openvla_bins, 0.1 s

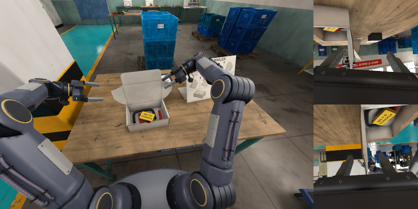R 47 -130 635, -83 49 26, 21 71 -67, 63. L -334 -73 603, 74 -1 68, -45 -75 48, 107. Base. Camera 592, 0 -68 -73

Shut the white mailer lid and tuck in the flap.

126 129 128 128 128 128 64 128 128 128 128 128 128 255 128 128 128
